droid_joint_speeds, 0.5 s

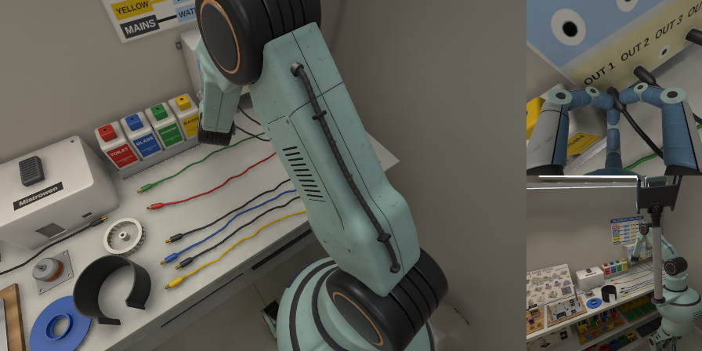R joints -7 38 114 38 -44 122, 640 -27 131, 82 -32 -46, -57 -49 -66, 11, tips 0 -10 128, 15 7 132, -13 6 132. Torso joints 307. Base. Head -32 58. Camera 27 173 695, 45 -28 -85, -53 -85 0

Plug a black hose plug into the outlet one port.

[0.00, 0.00, 0.01, 0.00, 0.00, 0.00, 0.87, 0.000, -0.008, 0.000, 0.010, 0.006, 0.003, -0.011, 0.005, 0.003, 0.000, 0.000, 0.000, 0.000, 0.00, 0.00]
